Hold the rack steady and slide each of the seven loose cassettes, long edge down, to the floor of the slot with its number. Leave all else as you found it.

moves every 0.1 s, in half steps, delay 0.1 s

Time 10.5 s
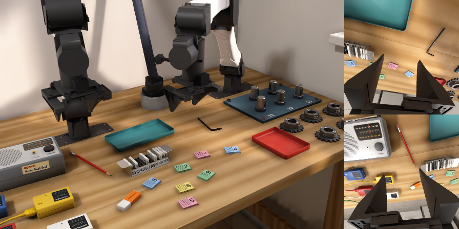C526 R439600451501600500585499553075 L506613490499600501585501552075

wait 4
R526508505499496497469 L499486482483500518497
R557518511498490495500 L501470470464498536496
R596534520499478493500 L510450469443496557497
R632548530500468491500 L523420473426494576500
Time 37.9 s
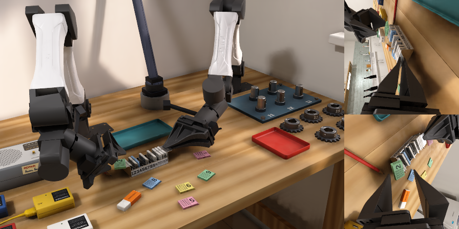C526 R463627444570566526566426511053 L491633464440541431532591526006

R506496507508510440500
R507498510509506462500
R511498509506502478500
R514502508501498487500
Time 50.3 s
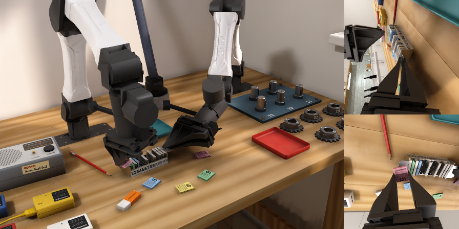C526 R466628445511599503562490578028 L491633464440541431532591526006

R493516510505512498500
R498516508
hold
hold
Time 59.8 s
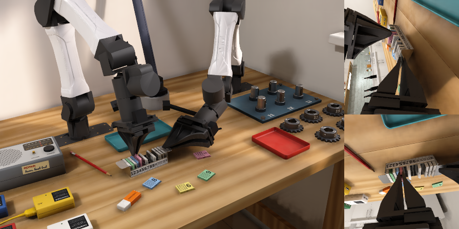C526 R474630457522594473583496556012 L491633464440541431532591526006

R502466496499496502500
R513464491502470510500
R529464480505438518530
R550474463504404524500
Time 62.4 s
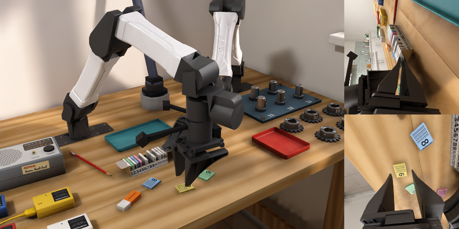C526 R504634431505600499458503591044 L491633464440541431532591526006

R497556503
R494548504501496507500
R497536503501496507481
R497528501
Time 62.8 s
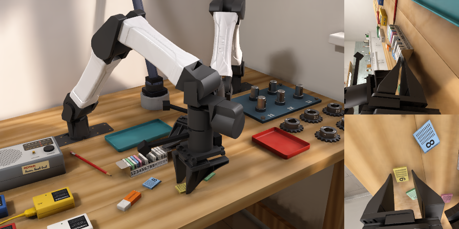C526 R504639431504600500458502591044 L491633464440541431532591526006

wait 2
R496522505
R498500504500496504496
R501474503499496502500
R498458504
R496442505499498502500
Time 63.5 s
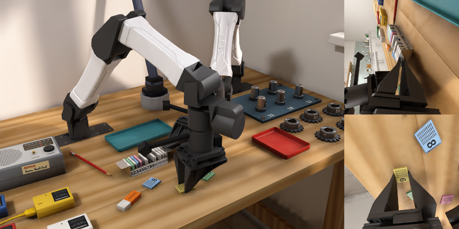C526 R505639431504600499458503590028 L491633464440541431532591526006

R495420498496504498500
R489406495495518496500
R463414514502544495500
R433428535509574495500
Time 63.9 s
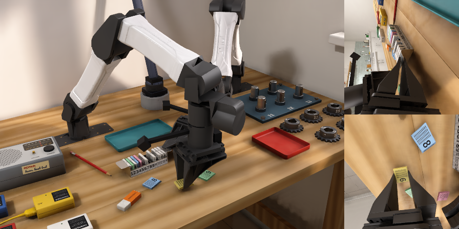C526 R504635431503600500458501591028 L491633464440541431532591526006

R410450547511600490500
R392474549513620486500
R380494555515628487500
R384502550513628486500
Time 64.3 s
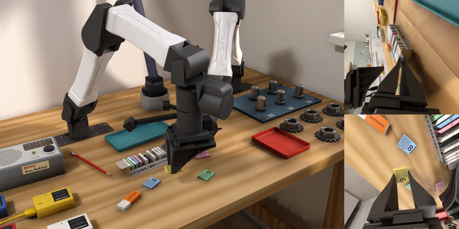C526 R492626435505600502492499600028 L491633464440541431532591526006

R393500546512624483500
R397496543509618484500
R403496539509604484500
R412498534506586487500
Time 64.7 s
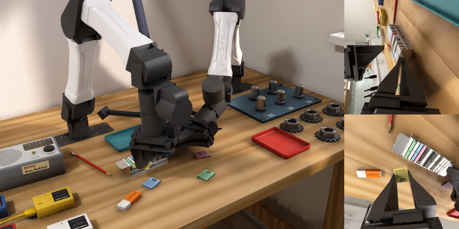C526 R475627442509600504542493591028 L491633464440541431532591526006

R437502526504560491500
R461506517
R484512510502520495500
R494518508505512498500
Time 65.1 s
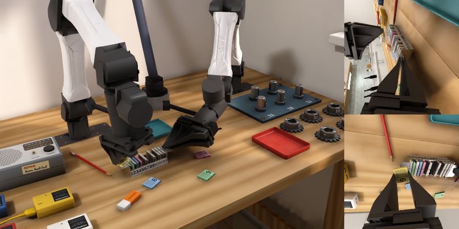C526 R464628445511599504564490576028 L491633464440541431532591526006

R499516506
hold
hold
R504516506504500500500
R507520508504498500500
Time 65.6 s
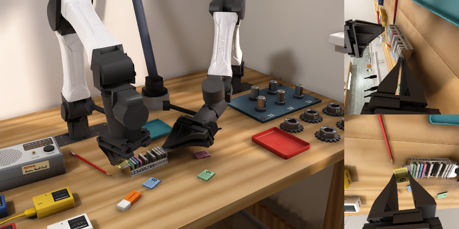C526 R464629446512599504567489574028 L491633464440541431532591526006

R507524510
R508528512
R504528515505498502500
R504524515505498502525
R505520513
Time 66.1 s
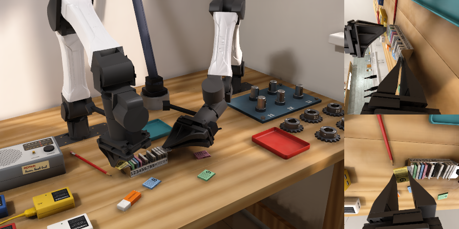C526 R464631446512599505566489574028 L491633464440541431532591526006

hold
hold
R501510507505500498500
R506490507512498479500
R510472507521498455500
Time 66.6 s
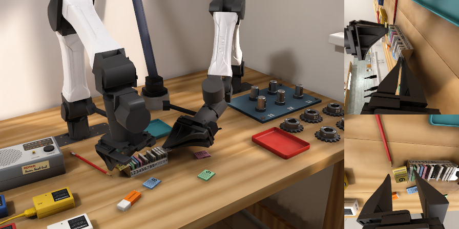C526 R464631447512599505566489575053 L491633464440541431532591526006

R508466510536500431500
R507464514552504410500
R504462515558506397500
R507462514559508391500
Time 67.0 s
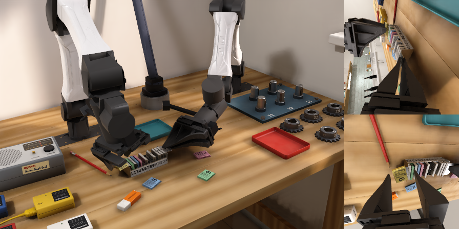C526 R463630447528595514565471570053 L491633464440541431532591526006

R507468514559510391500
R504468511555514393500
R504472506549516408500
R501480503541516424500
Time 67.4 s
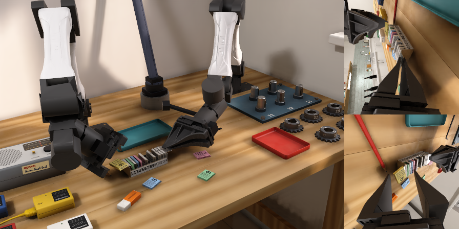C526 R460628448563571533550431553053 L491633464440541431532591526006

R503488499529514445500
R504494500520510465500
R510498507512504479500
R515502511505500489500
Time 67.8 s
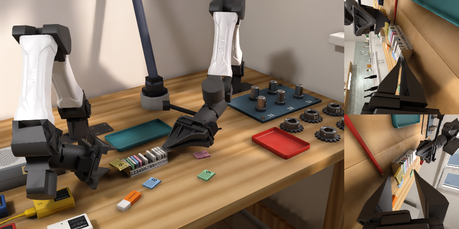C526 R459628449581543539530412535053 L491633464440541431532591526006

R513504510503498493500
hold
hold
R508500502
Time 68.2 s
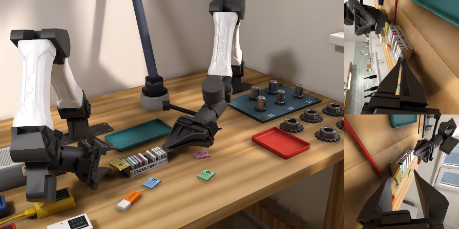C526 R460628449582542539528411535053 L491633464440541431532591526006

R507496494503502497500
R506494492
R506494492502502496460
R506496492502502496460
R508496493503502497460
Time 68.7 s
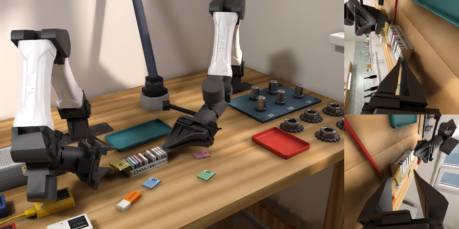C526 R460628449582542539528411536042 L491633464440541431532591526006

R507496494503502497480
hold
hold
hold
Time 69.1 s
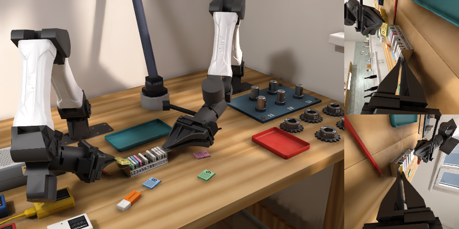C526 R460628448582542539528411536005 L491633464440541431532591526006

R507488494500502496500
R506480492496502498500
R503476497498504510500
R501472503498506523500
R502464501492510542500
R503458497481512562500
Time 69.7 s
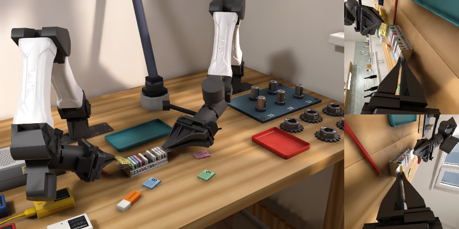C526 R460626448581545537532412536005 L491633464440541431532591526006

R512466497472518575500
R520476494463524586500
R528488495456528592500
R534496498452532595500
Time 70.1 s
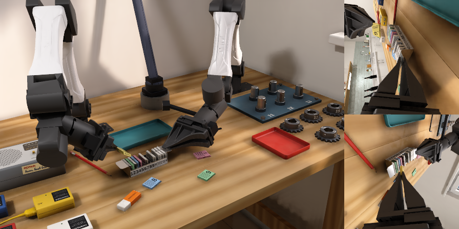C526 R464619450565571527555431547005 L491633464440541431532591526006

R530506507453534597500
R526510514455534598500
R526508514455532594500
R530504512456528586500
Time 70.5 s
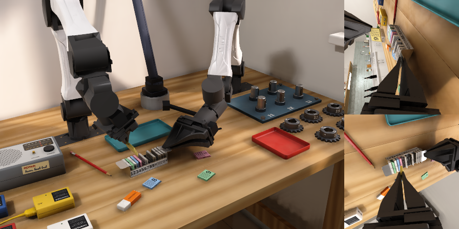C526 R471619454536593509577466555005 L491633464440541431532591526006

R530502507464516565500
R530498501473508545500
R521508497483504527500
R508526502
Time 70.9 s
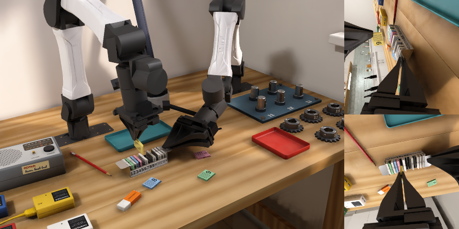C526 R476619456514599495582491556005 L491633464440541431532591526006

R496528505
R494524504
R494520504499502506500
hold
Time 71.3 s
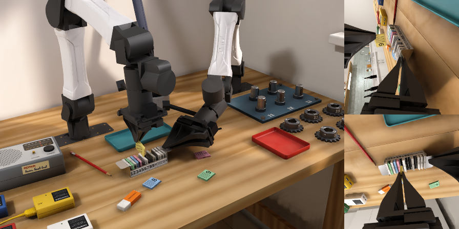C526 R476621457509599493583496555005 L491633464440541431532591526006

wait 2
R499512502504500506500
R501516503509500509500
R503530508511500509500
R508542512512500508500
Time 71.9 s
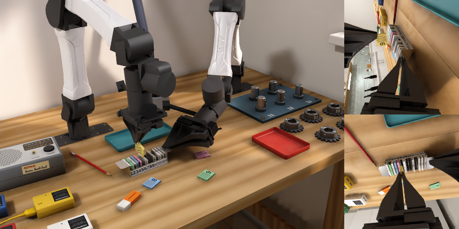C526 R476622457508600494583497555005 L491633464440541431532591526006

R508540510
R509534509
R507530510504500500500
R501526512
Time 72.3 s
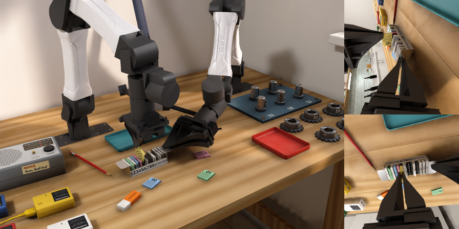C526 R476626458505600497583497556005 L491633464440541431532591526006

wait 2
R494518499
R490518489500502500500
R490512478486500496500
R495508472474498490500
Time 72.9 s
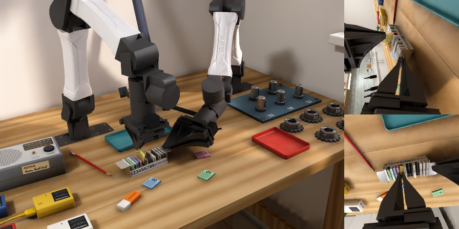C526 R476627458505600498583497555005 L491633464440541431532591526006

R505508469463500481500
R513510471455504473500
R516512474454506470500
R516514483459506470500
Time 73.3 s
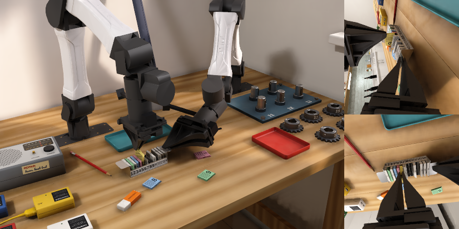C526 R475627457510599491583497556005 L491633464440541431532591526006

R507512494468504479500
R500514504480502486500
R498512504
R498508504
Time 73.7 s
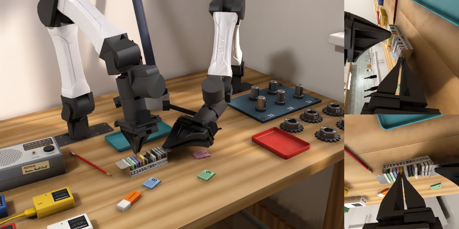C526 R475629458520596478583495556005 L491633464440541431532591526006

R499504502495502498500
hold
R499502502496502498510
R498498499496502498508
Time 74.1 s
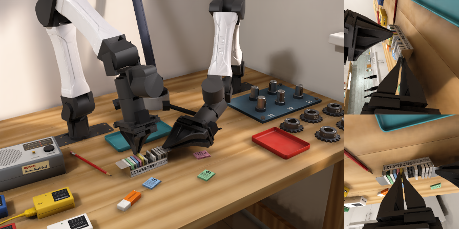C526 R475630458521595477583495556005 L491633464440541431532591526006

R497494497498500499500
R496480498
R496466500500504500500
R498460495505524502500
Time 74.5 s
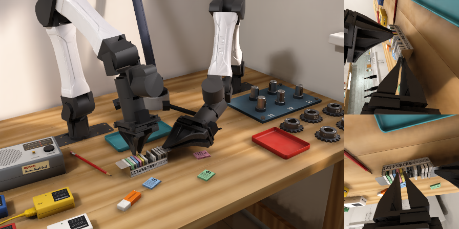C526 R475630458522595477583495556013 L491633464440541431532591526006

R501458483514548504531
R514464465521576503500
R521478450527602504500
R522500446536616503500
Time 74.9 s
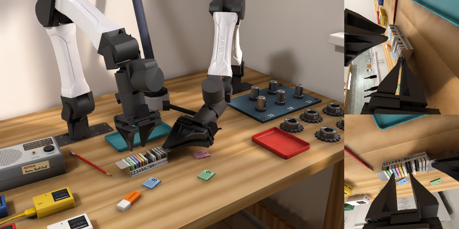C526 R477625456519595477590492543044 L491633464440541431532591526006

R526508448540624503500
R529508447540626503500
R530504443539626500500
R533504438536622499500
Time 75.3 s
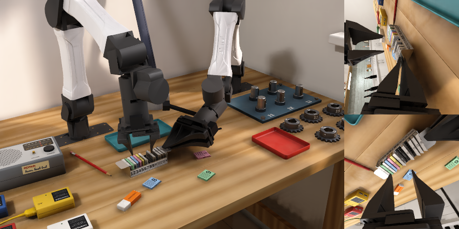C526 R480626448509599485600491497044 L491633464440541431532591526006

R533508438533616495500
R524518447529594498500
R517528462525572498500
R509542476
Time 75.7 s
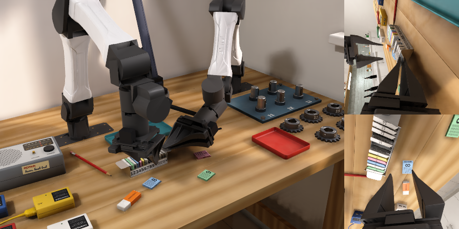C526 R483627440505600493590492456044 L491633464440541431532591526006

R505550489512528499500
R504542495507516499500
R504532500
R501526503504506500500
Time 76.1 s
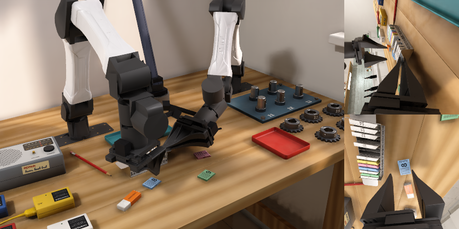C526 R484631437504600498581496441044 L491633464440541431532591526006

R501522503
hold
hold
R509524504505502498500
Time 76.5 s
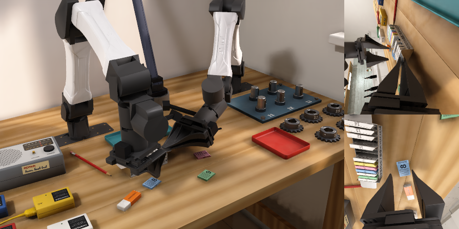C526 R484632437504600498580496440044 L491633464440541431532591526006

R518530504504502495500
R521540503
R521548503
R515550505505502498500
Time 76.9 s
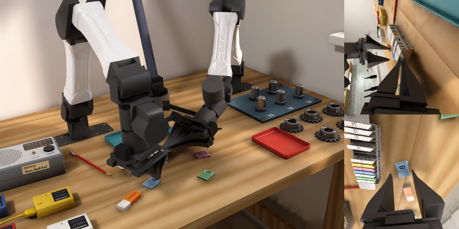C526 R485633437505600498580495440044 L491633464440541431532591526006

R512546508
R508538510
R506530511506500501481
R506524511
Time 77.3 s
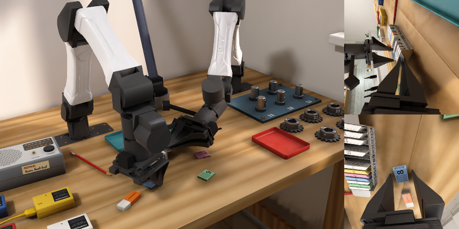C526 R486638436505600499580495440044 L491633464440541431532591526006

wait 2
R507516510
R511494505503500497496
R513470501502500496500
R511454505
R507438508
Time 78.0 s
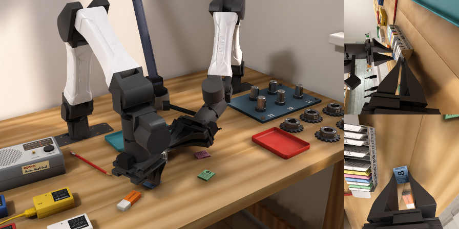C526 R486638437505600499580496440028 L491633464440541431532591526006

R501420503498492495500
R487410505495478491500
R460420521496442489500
R431440536495406487500
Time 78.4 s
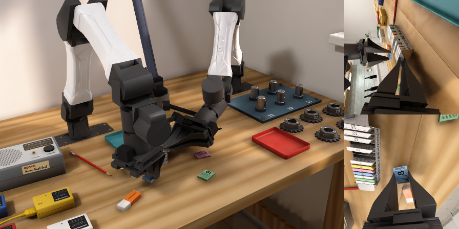C526 R485632437505600500581496441028 L491633464440541431532591526006

R408466543493378486500
R396490545489364486500
R393508550491370487500
R408514543491388485500
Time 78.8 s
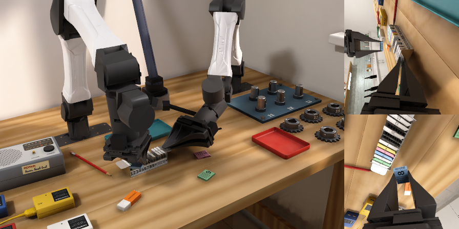C526 R475626441510600500597491477028 L491633464440541431532591526006

R435512527491420485500
R460508515492452488500
R481512509497474492500
R492516507502486496500
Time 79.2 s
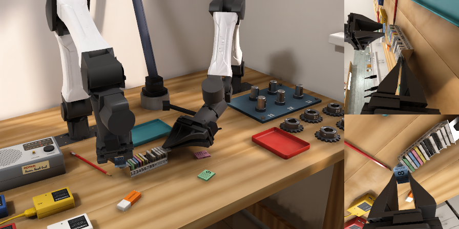C526 R465629446512599503598487512028 L491633464440540431532591526006

R498514505
hold
hold
R502508501496496498500
R503506499492494498500
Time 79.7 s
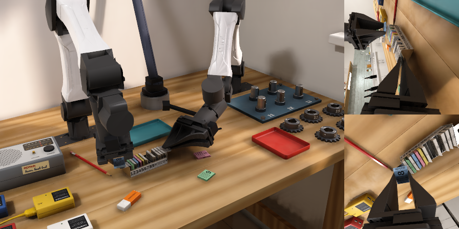C526 R465629446513599503598487515028 L491633464440540431532591526006

R503506499489492499500
R500504500491494500525
hold
hold
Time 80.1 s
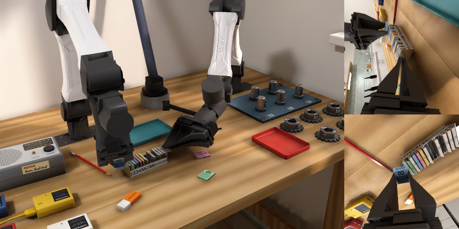C526 R465631447513599503598487517028 L491633464440540431532591526006

hold
R500496500495496496500
R506490501500490476500
R513482500505486452500
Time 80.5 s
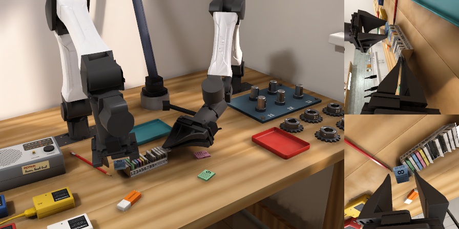C526 R465631446513599502598487517053 L491633464440540431532591526006

R517478497512482422500
R519472493516480397500
R515466491518480383500
R512460492519480377500
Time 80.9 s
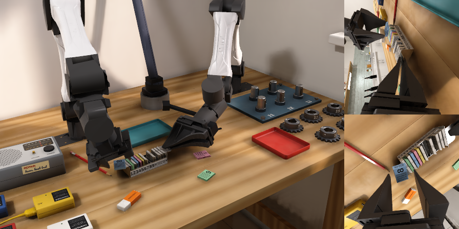C526 R464629445535593507592464518053 L491633464440540431532591526006

R511464496519482377500
R505470498521488382500
R505472494518494398500
R504478486514498416500
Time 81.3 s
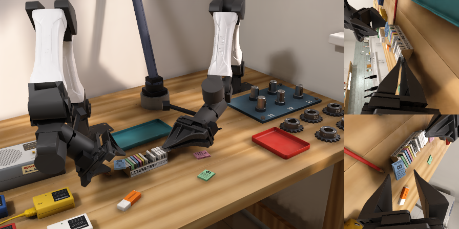C526 R462628444572567519565426514053 L491633464440540431532591526006

R502484486510500441500
R502490490506500463500
R506496501506498478500
R509502509503496488500
